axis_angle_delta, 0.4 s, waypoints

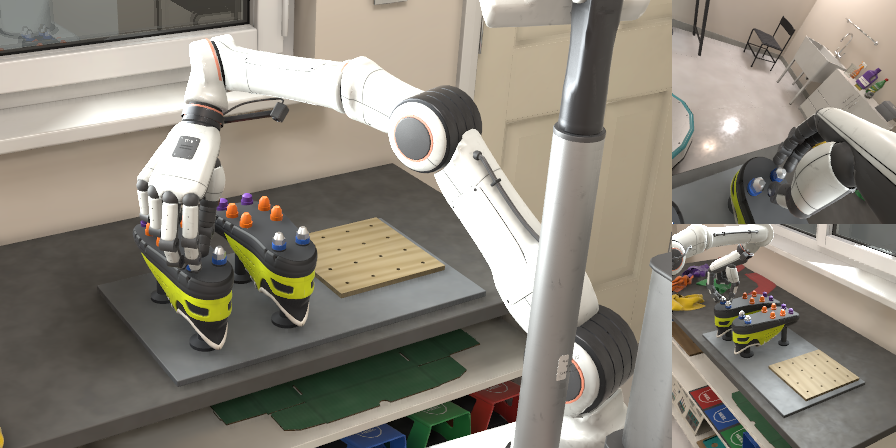R 561 350 184, -1 0 -100, -70 71 1, 26, tips 22 43 176, 33 90 178, 9 90 178, -14 57 94, -30 55 85. Base. Camera -889 861 981, 80 -41 -44, -44 -89 4

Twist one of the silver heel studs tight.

position: 0.0 0.0 0.0; rotation: 0.70 0.49 -0.52 0.4; gripper: 1.7; thumb: 0.0 0.4 0.0; index: 0.0 -0.6 0.0; middle: 0.0 -0.4 0.0; ring: 0.0 0.0 0.1; little: 0.0 0.0 0.0
base: 0.0 0.0 0.0
